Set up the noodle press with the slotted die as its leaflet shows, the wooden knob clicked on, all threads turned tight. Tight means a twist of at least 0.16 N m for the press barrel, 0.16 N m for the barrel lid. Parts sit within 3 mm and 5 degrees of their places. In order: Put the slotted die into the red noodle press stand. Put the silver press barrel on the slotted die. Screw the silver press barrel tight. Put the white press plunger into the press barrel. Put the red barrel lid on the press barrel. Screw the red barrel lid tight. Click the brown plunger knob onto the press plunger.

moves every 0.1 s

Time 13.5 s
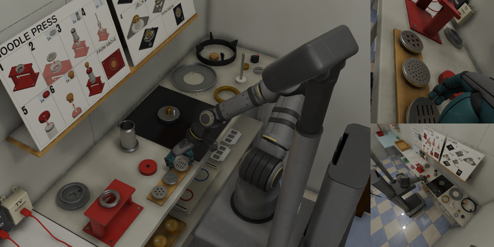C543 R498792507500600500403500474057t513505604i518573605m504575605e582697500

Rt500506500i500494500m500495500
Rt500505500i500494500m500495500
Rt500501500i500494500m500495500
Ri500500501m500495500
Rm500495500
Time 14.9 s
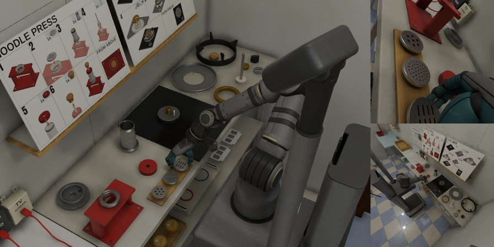C543 R498792507500600500403500474047t513508604i518568605m503568605e582697500

R494474495
R486464486
R477460477
R470459470
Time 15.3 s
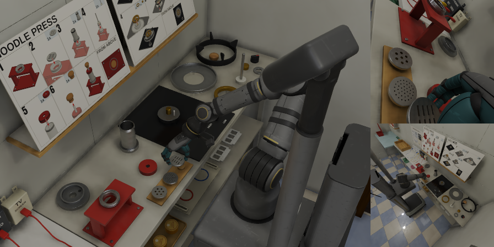C543 R493780503500600500403500474047t513508605i518568605m503568605e580690494

R467460467
R465463466
R464466465499499501500
R463468463
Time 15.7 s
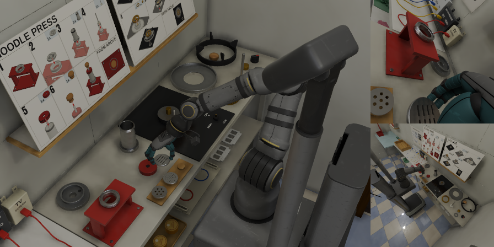C543 R480766490500600500403500474047t513508605i518568605m503568605e573681488

R462469462
R462471461
R461472461
R461476461500499500500
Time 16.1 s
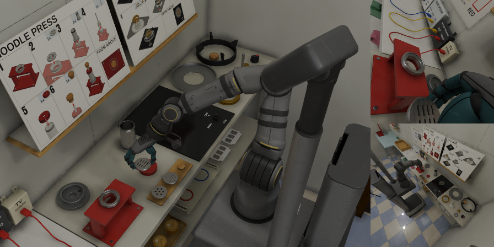C543 R466755475500600500404500474047t513508605i518568605m503568605e562675481

R460481460
R459492460
R461502461
R468513468e463503495
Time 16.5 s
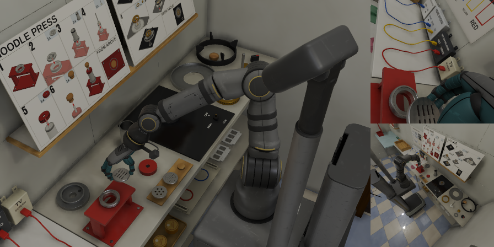C543 R452751459501600500404501473047t513508605i518568605m503568605e547672472

R477520477e469506502
R487518489e480506504
Re491503501
hold
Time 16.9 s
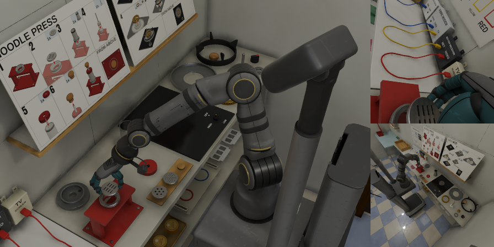C543 R445757453500600500404500473047t513508605i518568605m503568605e539674473

hold
hold
hold
R497506501
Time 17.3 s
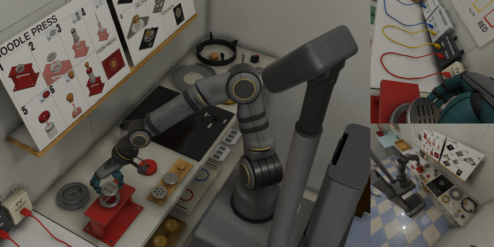C543 R445757453500600500404500473047t513508605i518568605m503568605e539674473

R494513502
R494519502
R497520501
R500517500
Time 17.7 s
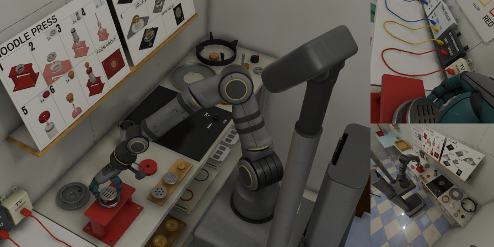C543 R444764453500600500404500473047t513508605i518568605m503568605e534676474

R501513500
R500507501
R500503501t500511499i500493499m501496499
R501501501500499500500t500504500i500498500m500499500
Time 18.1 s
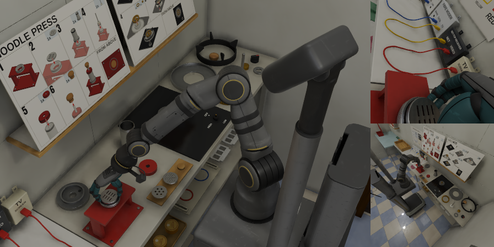C543 R444766453500600500404499473047t513508605i518568605m503567604e532676475

Rt500499500i500501500m500501500
Rt500499500i500502500m500502501
R500501501t500499500i500502500m500503501
Rt500498500i500503500m500504501
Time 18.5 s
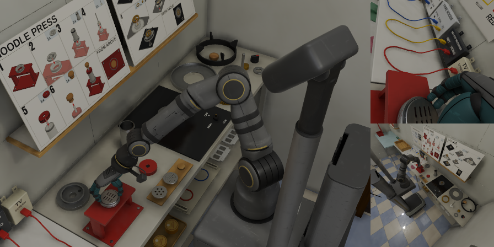C543 R444766453499600500404499472050t513506605i518570605m503568604e533676475

Rt500495500i500506500m500508501
Rt500496500m500510501
Rt500498500m500510501
Rm500503500
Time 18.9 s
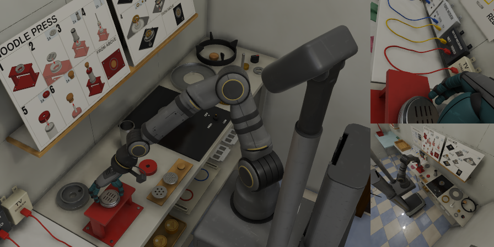C543 R444767453500600500404500472061t513502605i518575605m503577605e532677475

Rt500501500m500499500
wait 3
R500487504500501500500t500495500i500505500m500504500
R501475509500503500500
R503468524500505500500
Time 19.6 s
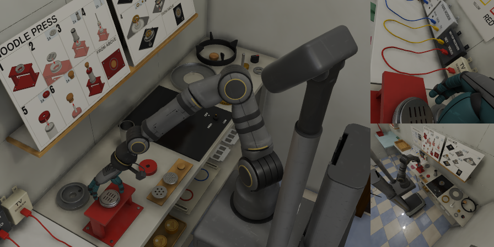C543 R444762454500600500404500474067t513499605i518579605m503579606e535675475

R504469538500507500500
R505474551499509500500
R505481557499509500500e516500508
R506490560500509500500e511502511
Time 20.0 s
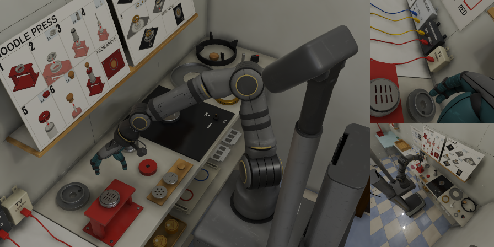C543 R445753471499600499401499484070t513498604i518580605m503580606e543674477

R506496561500509500500
R506501562500510499500
R506503562500510499500
R506504561500509500500
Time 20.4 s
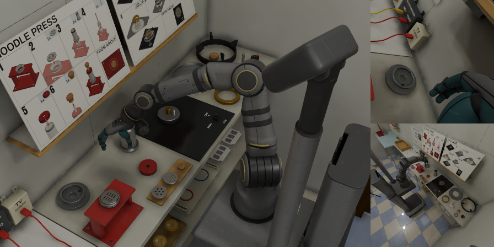C543 R447752494500600499400500496070t513498604i518580605m503580606e545677484

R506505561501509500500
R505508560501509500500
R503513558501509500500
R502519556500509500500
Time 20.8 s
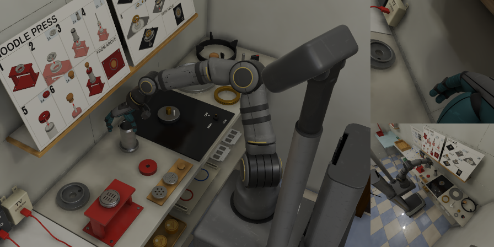C543 R449755517500600500400500507070t513498604i518580605m503580606e544683492

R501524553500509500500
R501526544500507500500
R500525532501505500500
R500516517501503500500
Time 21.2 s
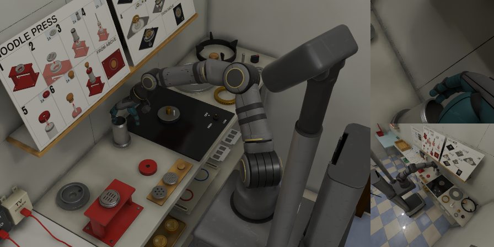C543 R449764534500600499401500517070t513498604i518580605m503580606e541691500

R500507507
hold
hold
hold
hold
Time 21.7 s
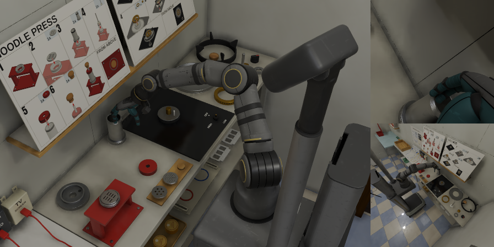C543 R449766536500600500402500518070t513498604i518580605m503580606e541692501

hold
R499498498505495500500
R497496496509489499500
R496495496512485499500e498496496
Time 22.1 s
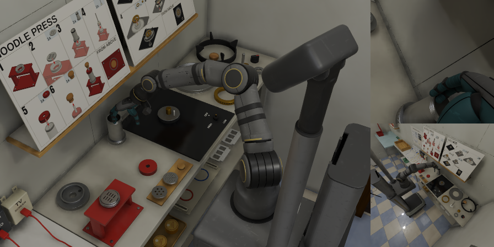C543 R448766535500600505401499512070t513498604i518580605m503580606e541692500

R496496496513485499500e498497497
R496497498513485500500e500498498
R495497499513485501500e502501501
R494498500513485501500
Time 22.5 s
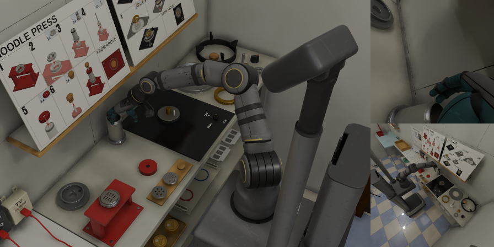C543 R446764535497597524401499489070t513498604i518580605m503580606e541691500

R493499500513485502500
R493500502513485502500
R493501503513484503500
R492501504513485504500
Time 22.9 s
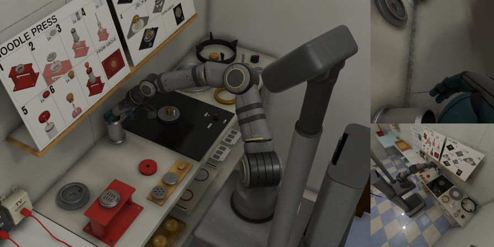C543 R443764536487591538405500469070t513498604i518580605m503580606e542693502

R491502505512485505500
R490502506512485505500
R491502507511486505500
R493501505508490504500
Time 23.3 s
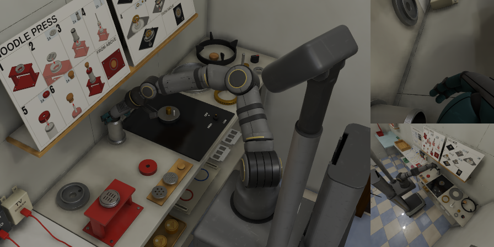C543 R439765538474584548412500452070t513498604i518580605m503580606e544698506

hold
hold
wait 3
R500501499
hold
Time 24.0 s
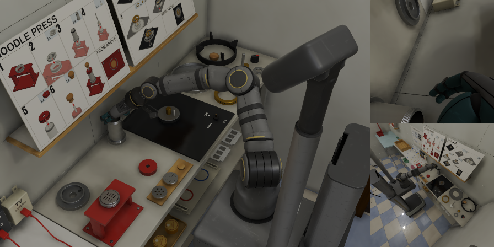C543 R439765538471583549413499450070t513498604i518580605m503580606e544700507

hold
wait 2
R500501501
R500503502
R499505503
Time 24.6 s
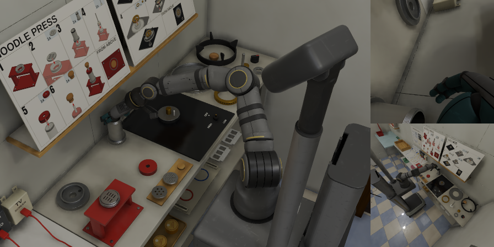C543 R439765539471583549413499450070t513498604i518580605m503580606e544701508

R499505504
R499505504500500499500
R499505503
R498505503
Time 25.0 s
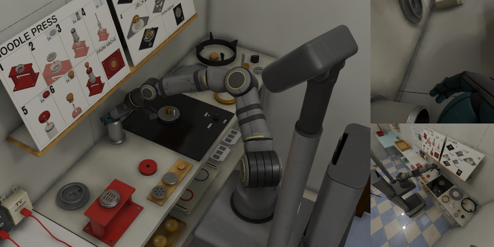C543 R438767540472583549413500450070t513498604i518580605m503580606e543702508

R498505503
R498505503
R498505503
R498505503
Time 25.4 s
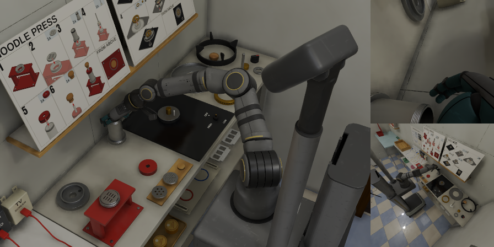C543 R438770541472583549413500450070t513498604i518580605m503580605e542704509

R498505503499500500500
R498504504
R498504504
R499505503
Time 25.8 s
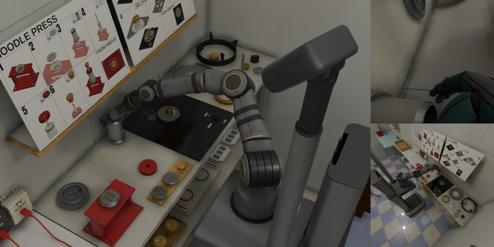C543 R437771542472583548413500450070t513498604i518580605m503580605e541706510

R499505503
R499505503
R498505503t500503500i500497500m500498500
R498505503t500508500i500492500m500492500
